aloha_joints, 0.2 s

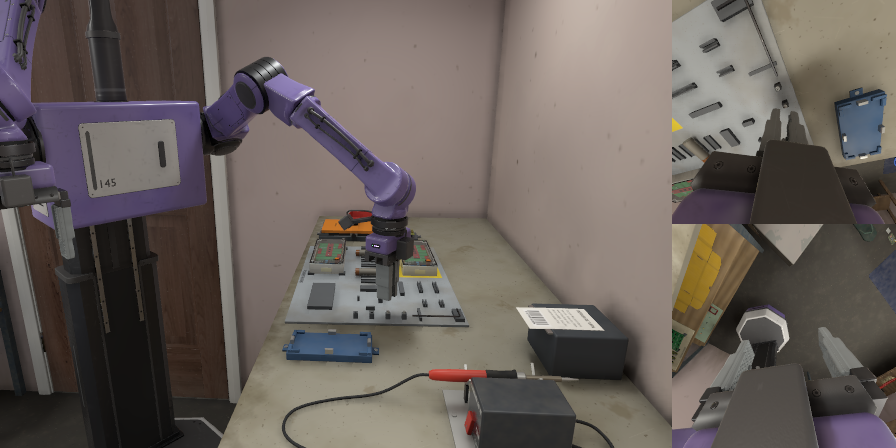R joints 169 -16 -13 121 40 -63 -8, 415 -280 229, 0 0 -100, 0 -100 0, 94. L joints 118 -13 -21 72 47 -62 8, 604 266 63, -1 1 -100, 16 -99 -1, 13. Torso joints 749. Base. Camera 1125 -410 439, -67 69 -27, 72 70 -1
[2.060, -0.234, -0.362, 1.252, 0.829, -1.087, 0.137, 0.14, 2.954, -0.286, -0.233, 2.120, 0.694, -1.096, -0.134, 1.00, 0.749, 0.000, 0.000, 0.000]

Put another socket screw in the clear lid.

[2.008, -0.227, -0.362, 1.219, 0.826, -1.052, 0.151, 0.14, 2.955, -0.286, -0.232, 2.121, 0.694, -1.096, -0.134, 1.00, 0.749, 0.000, 0.000, 0.000]
